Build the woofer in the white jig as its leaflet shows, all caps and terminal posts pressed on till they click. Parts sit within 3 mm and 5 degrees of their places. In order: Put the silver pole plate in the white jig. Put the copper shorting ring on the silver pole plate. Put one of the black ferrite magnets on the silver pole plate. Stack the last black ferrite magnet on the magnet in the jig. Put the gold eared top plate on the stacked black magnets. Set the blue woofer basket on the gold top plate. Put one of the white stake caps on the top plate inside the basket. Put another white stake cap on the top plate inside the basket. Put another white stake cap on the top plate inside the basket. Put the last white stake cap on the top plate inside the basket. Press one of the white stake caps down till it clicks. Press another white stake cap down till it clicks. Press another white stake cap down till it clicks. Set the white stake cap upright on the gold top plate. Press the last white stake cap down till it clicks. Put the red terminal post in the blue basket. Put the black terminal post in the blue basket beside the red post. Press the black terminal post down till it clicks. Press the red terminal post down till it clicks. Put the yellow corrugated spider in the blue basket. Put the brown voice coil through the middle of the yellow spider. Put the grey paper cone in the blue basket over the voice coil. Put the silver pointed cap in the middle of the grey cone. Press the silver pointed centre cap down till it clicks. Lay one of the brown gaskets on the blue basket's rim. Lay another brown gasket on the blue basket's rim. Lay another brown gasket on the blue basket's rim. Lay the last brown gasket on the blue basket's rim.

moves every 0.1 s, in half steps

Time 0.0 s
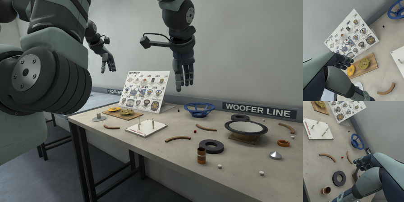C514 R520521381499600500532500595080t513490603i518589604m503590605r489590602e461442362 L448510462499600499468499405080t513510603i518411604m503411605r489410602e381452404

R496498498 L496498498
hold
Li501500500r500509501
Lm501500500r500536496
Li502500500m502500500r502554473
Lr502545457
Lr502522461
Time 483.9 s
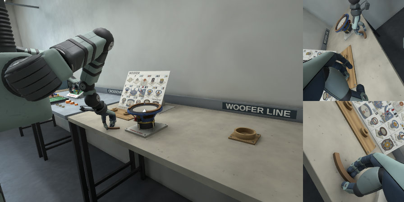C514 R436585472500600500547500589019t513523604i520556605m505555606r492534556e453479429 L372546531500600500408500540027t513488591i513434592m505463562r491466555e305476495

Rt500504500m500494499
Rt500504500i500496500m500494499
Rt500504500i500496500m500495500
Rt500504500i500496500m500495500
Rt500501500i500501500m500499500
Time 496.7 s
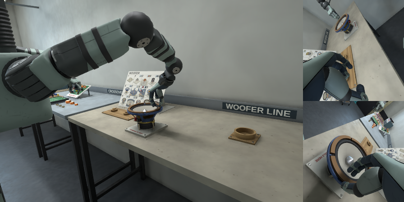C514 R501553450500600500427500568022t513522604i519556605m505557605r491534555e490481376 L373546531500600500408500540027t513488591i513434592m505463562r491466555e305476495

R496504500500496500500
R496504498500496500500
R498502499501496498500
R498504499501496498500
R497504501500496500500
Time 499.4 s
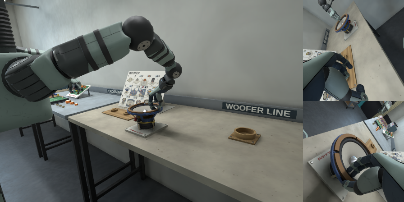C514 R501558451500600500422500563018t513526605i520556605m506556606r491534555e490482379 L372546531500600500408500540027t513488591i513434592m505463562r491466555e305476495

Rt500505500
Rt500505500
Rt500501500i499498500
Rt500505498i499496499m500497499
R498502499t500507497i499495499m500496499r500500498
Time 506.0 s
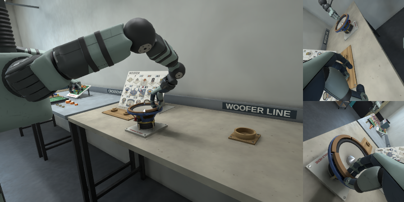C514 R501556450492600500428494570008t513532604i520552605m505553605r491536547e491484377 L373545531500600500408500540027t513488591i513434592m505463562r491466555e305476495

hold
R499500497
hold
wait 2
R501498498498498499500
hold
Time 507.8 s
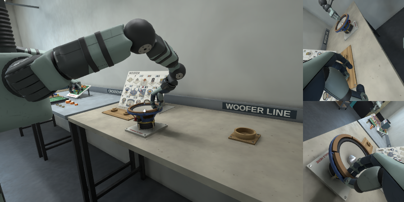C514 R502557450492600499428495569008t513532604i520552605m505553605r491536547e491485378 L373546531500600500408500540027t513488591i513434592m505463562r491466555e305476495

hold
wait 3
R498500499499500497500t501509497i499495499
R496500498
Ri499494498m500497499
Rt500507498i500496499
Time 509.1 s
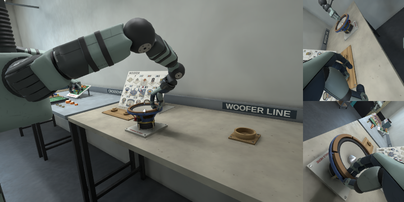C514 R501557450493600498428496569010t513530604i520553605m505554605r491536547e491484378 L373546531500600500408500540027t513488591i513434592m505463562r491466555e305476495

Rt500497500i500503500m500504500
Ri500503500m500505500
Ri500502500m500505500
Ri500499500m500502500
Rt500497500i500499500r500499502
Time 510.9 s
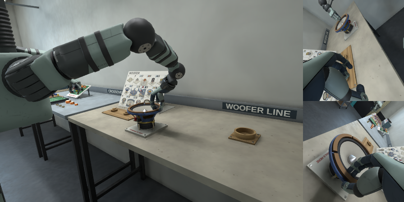C514 R502557450493600499427496569021t513522604i520557605m505557604r491534555e491484378 L372545531500600500408500540027t513488591i513434592m505463562r491466555e305476495

R503500495
hold
R500500496
R499496497
R498492499
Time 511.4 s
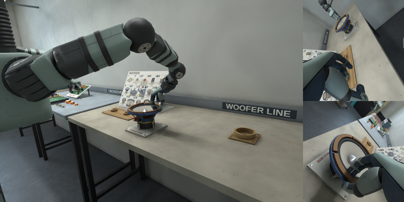C514 R502557449493600498428496569022t513522604i520557605m505557605r491534555e491484378 L372546531500600500408500540027t513488591i513434592m505463562r491466555e305476495

R497482501m500499500
R494474504
R482478520501506498500
R467488537501512498500
R454496554501518498500
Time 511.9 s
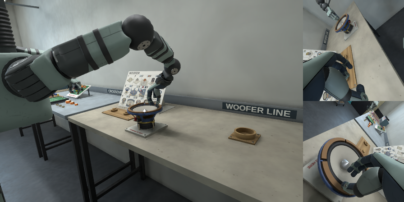C514 R497552455494600499432497573021t513522604i520557605m505556605r491534555e490482378 L372545531500600500408500540027t513488591i513434592m505463562r491466555e305476495

R447498565502520496500
R444498571500522496500
R443496573500522496500
R442498570502522496500
R445498564503520495500e490508544
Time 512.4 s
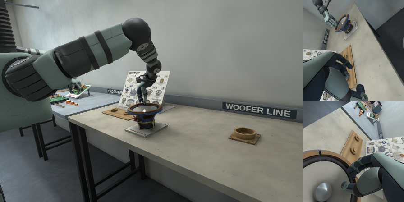C514 R482552474498600500447499585021t513522604i520557605m505556605r491534555e489482387 L372546531500600500408500540027t513488591i513434592m505463562r491466555e305476495

R454502555502518496500
R467506542501514498500
R481514522501508498500
R493518505
R499514497
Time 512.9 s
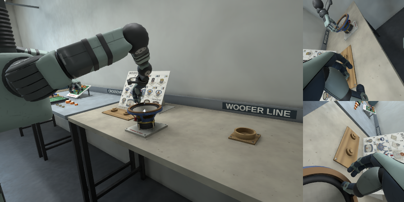C514 R476555482500600500454500589021t513522604i520557605m505556605r491534555e487484394 L372546531500600500408500540027t513488591i513434592m505463562r491466555e305476495

R502506496
hold
hold
R501500494
R502502492
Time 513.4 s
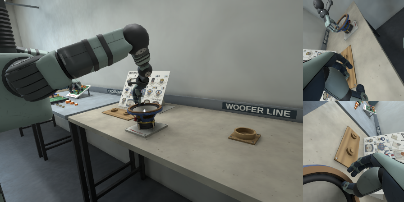C514 R476556482500600500454500589021t513522604i520557605m505556605r491534555e487484394 L372546531500600500408500540027t513488591i513434592m505463562r491466555e305476495

R504504491
R503504490
R503502490
R502498492
R501498494
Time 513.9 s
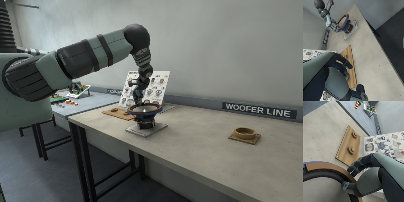C514 R477557480500600500454500589021t513522604i520557605m505556605r491534555e487485393 L372546531500600500408500540027t513488591i513434592m505463562r491466555e305476495

R501498494
hold
R503498495
hold
hold
R498498499
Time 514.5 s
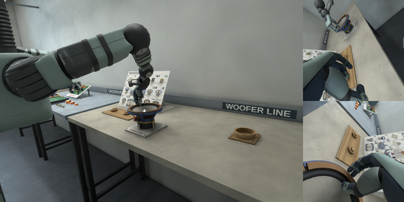C514 R477557480500600500454500589021t513522604i520557605m505556605r491534555e488485392 L372546531500600500408500540027t513488591i513434592m505463562r491466555e305476495

R497496501
hold
hold
hold
R500484496
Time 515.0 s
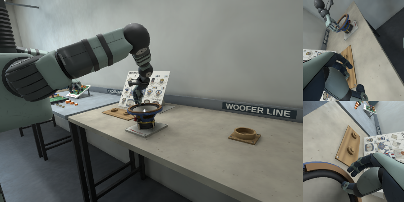C514 R477556480500600500454500589021t513522604i520557605m505556605r491534555e487484392 L372546531500600500408500540027t513488591i513434592m505463562r491466555e305476495

R500468496
R504450491500502500500
R510442480500504500500
R523444456500508500500
R540452430500512500500
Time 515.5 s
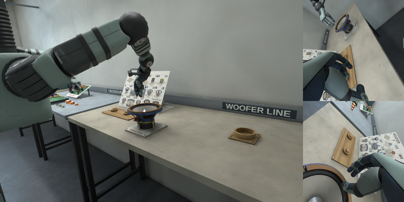C514 R481544474500600500458500591021t513522604i520557605m505556605r491534555e487478386 L372546531500600500408500540027t513488591i513434592m505463562r491466555e305476495

R550458413500516500500e513490417
R554462406499516502500
R554464406499516502500
R553466408500516500500
R552466410500518500500
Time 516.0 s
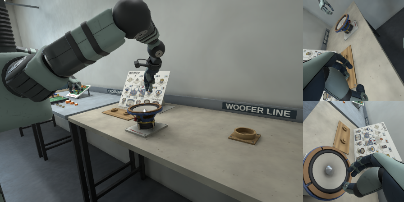C514 R495534451500600501472499596021t513522604i520557605m505556605r491534555e489476363 L373546531500600500408500540027t513488591i513434592m505463562r491466555e305476495

R550468413498516499500
R544470421498514499500
R538474434500512500500
R530480448499510502500
R523484460498508499500
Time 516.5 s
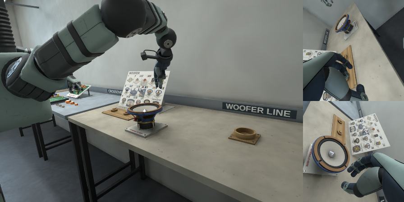C514 R506527434500600500483500599021t513522604i520557605m505556605r491534555e486477347 L373545530500600500408500540027t513488591i513434592m505463562r491466555e305476495

R513490477
hold
hold
hold
hold
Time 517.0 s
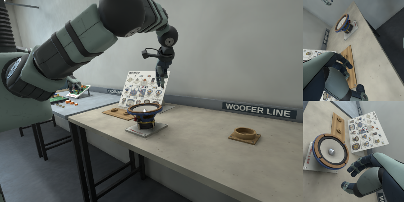C514 R507527432500600500484500599021t513522604i520557605m505556605r491534555e486477346 L373546531500600500408500540027t513488591i513434592m505463562r491466555e305476495

hold
hold
hold
hold
hold
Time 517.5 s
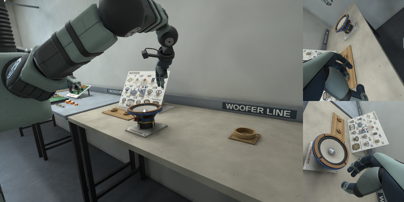C514 R507527432500600500484500599021t513522604i520557605m505556605r491534555e486477346 L373545531500600500408500540027t513488591i513434592m505463562r491466555e305476495

done
